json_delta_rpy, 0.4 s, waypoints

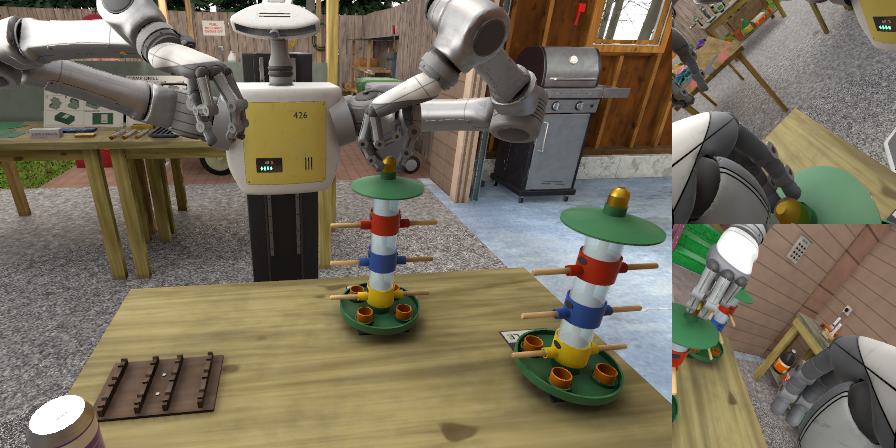R 525 -128 382, 19 19 -96, 67 69 26, 38, tips 14 24 134, 26 78 135, 7 78 136, -11 43 71. L 536 145 330, 0 0 -100, 32 95 0, 18, tips 16 -32 134, 25 -68 136, 5 -66 135, -11 -45 61. Base. Camera 1180 -81 513, -89 18 -41, 20 98 1

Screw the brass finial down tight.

{"right": {"position": {"x": 0.5, "y": -0.4, "z": -0.3}, "grip": 0.37, "thumb": {"thumb_x": 0.1, "thumb_y": 0.0, "thumb_z": 0.0}, "index": {"index_x": -0.3, "index_y": -0.2, "index_z": -0.3}, "middle": {"middle_x": 0.0, "middle_y": 0.3, "middle_z": 0.1}, "ring": {"ring_x": 0.0, "ring_y": 0.0, "ring_z": 0.1}}, "left": {"position": {"x": 0.4, "y": 0.3, "z": 0.2}, "rotation": {"roll": 0.3, "pitch": -0.3, "yaw": 13.3}, "grip": 0.26, "thumb": {"thumb_x": -1.1, "thumb_y": 4.8, "thumb_z": -0.6}, "index": {"index_x": -0.1, "index_y": -4.4, "index_z": -0.1}, "middle": {"middle_x": 0.2, "middle_y": -6.8, "middle_z": 0.1}, "ring": {"ring_x": 0.0, "ring_y": 1.1, "ring_z": 3.0}}}
